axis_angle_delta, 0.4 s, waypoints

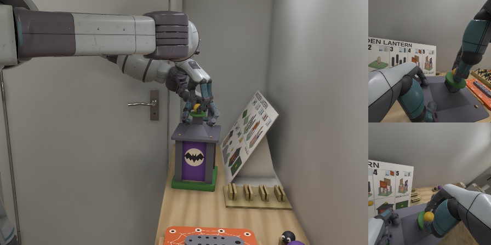R 619 302 1107, 1 0 -100, 44 -90 0, 23, tips 21 35 153, 34 79 155, 8 79 154. L 641 368 1016, -20 -66 -72, -96 29 0, 31, tips 25 -23 138, 24 -93 139, 9 -54 91. Base. Camera 335 -972 1414, 17 95 -27, 98 -17 2

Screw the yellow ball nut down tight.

right position: 0.0 0.0 -0.1; rotation: -0.04 0.08 1.00 3.2; gripper: 2.4; thumb: 0.0 -0.1 0.0; index: 0.1 0.0 0.0; middle: 0.0 0.1 0.0
left position: -0.1 -0.1 -0.4; rotation: 0.08 0.92 -0.38 0.4; gripper: 3.2; thumb: -0.1 0.0 0.0; index: -0.1 -0.1 0.1; middle: 0.0 0.0 -0.1
base: 0.0 0.0 0.0
